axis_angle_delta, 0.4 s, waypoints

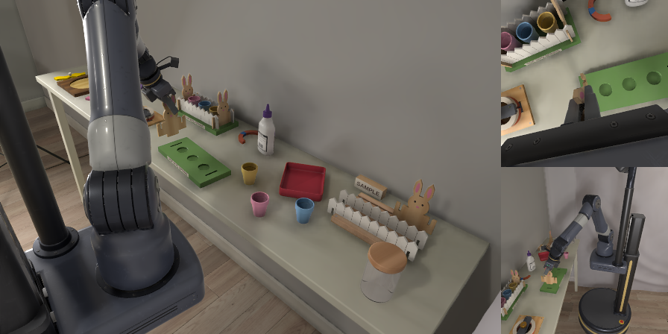R 379 473 988, 46 3 -89, 7 -100 0, 5. Base. Camera -64 -529 1501, 50 66 -56, 81 -59 2

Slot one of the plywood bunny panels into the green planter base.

position: 0.2 0.0 -0.4; gripper: 0.0
